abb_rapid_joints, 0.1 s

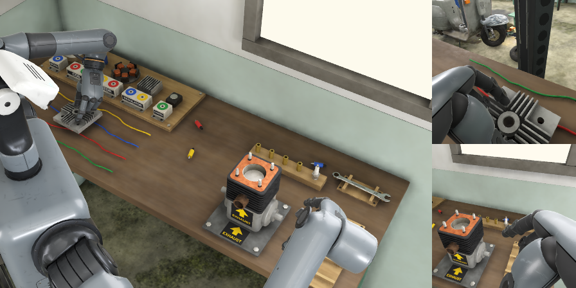R joints 22 72 6 109 112 -81 15, 515 -274 280, -27 49 -83, 88 48 0, 71, tips 16 -13 122, 29 105 124, 6 44 75, -13 40 66. L joints -12 89 -3 92 120 -104 -88, 281 525 52, -45 10 -89, 11 99 5, 31, tips 12 -14 124, 26 -77 125, 6 -45 63, -13 -42 57. Torso joints 607. Base. Camera 13 -780 1219, 35 60 -72, 87 -48 2
T_ROB_R: MoveAbsJ [21.6,71.7,6.3,108.6,111.5,-81.2,14.6], vmax, fine, tool0;
T_ROB_R: g_MoveTo 71.0;
T_ROB_R: Set_thumb [16.4,-13.1,121.7];
T_ROB_R: Set_index [29.0,105.1,123.8];
T_ROB_R: Set_middle [5.6,43.7,74.9];
T_ROB_R: Set_ring [-13.1,40.2,66.3];
T_ROB_L: MoveAbsJ [-12.4,89.0,-2.7,91.8,120.2,-104.1,-88.5], vmax, fine, tool0;
T_ROB_L: g_MoveTo 30.6;
T_ROB_L: Set_thumb [12.3,-13.9,123.5];
T_ROB_L: Set_index [26.3,-77.2,124.9];
T_ROB_L: Set_middle [5.6,-44.7,63.3];
T_ROB_L: Set_ring [-13.5,-42.0,56.8];
Set_torso [607.1];
Set_base [0.0,0.0,0.0];

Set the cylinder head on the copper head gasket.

T_ROB_R: MoveAbsJ [21.6,71.6,6.1,108.5,111.4,-81.1,14.5], vmax, fine, tool0;
T_ROB_R: g_MoveTo 70.7;
T_ROB_R: Set_thumb [16.5,-13.3,122.1];
T_ROB_R: Set_index [28.6,105.3,123.9];
T_ROB_R: Set_middle [5.6,43.7,75.0];
T_ROB_R: Set_ring [-13.3,40.2,66.4];
T_ROB_L: MoveAbsJ [-10.5,90.9,-0.5,92.7,125.5,-103.9,-80.4], vmax, fine, tool0;
T_ROB_L: g_MoveTo 15.7;
T_ROB_L: Set_thumb [19.4,-46.5,115.7];
T_ROB_L: Set_index [23.7,-47.0,115.8];
T_ROB_L: Set_middle [5.6,-44.7,63.1];
T_ROB_L: Set_ring [-13.3,-41.2,57.4];
Set_torso [608.1];
